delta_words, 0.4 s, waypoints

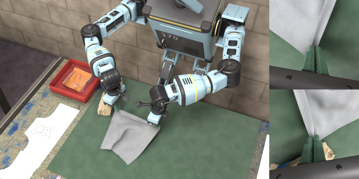R -124 1239 963, 6 100 -2, -54 1 -84, 2. L 55 1234 860, -4 100 4, 43 -2 90, 2. Base. Camera 2158, -3 75 66, 100 3 0

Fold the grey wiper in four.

R right 1 up 17 away 1 tipnear 1 ccw 1 close 2 L right 3 up 12 cw 5 open 2
